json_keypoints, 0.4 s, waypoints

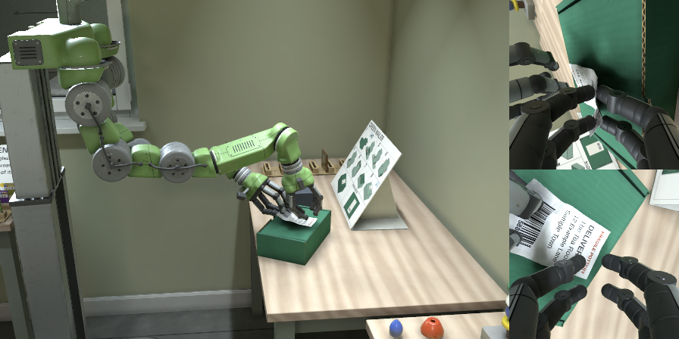R 681 -166 906, 33 3 -94, 94 2 33, 16, tips 18 -16 147, 18 16 147, -18 15 147, -18 -16 146. L 615 -100 891, 69 -43 -58, -37 47 -80, 0, tips 19 8 146, 18 -7 145, -18 -5 145, -18 13 145. Base. Camera 265 -1640 1599, 16 93 -34, 98 -17 -2
{"right": {"points": [641.2, -169.6, 1019.6, 663.7, -165.9, 900.4, 697.5, -165.2, 912.2], "thumb": [18.4, -15.8, 146.7], "index": [18.4, 16.0, 146.7], "middle": [-18.4, 15.5, 146.7], "ring": [-18.4, -16.2, 146.1]}, "left": {"points": [532.2, -47.9, 960.4, 611.8, -94.9, 883.3, 619.2, -104.4, 899.2], "thumb": [18.5, 7.9, 145.7], "index": [18.4, -6.7, 145.2], "middle": [-18.4, -4.9, 144.7], "ring": [-18.4, 13.4, 145.0]}, "base": [0.0, 0.0, 0.000]}

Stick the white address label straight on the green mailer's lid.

{"right": {"points": [657.6, -152.7, 1018.0, 675.4, -153.6, 898.0, 709.5, -155.1, 908.4], "thumb": [18.4, -16.5, 146.5], "index": [18.4, 15.6, 146.9], "middle": [-18.4, 15.8, 146.8], "ring": [-18.4, -16.6, 146.4]}, "left": {"points": [535.2, -50.6, 963.7, 611.6, -95.7, 882.3, 619.6, -105.6, 897.8], "thumb": [18.5, 6.6, 145.3], "index": [18.4, -4.0, 144.3], "middle": [-18.4, -4.7, 144.6], "ring": [-18.4, 13.6, 144.9]}, "base": [0.0, 0.1, 0.000]}
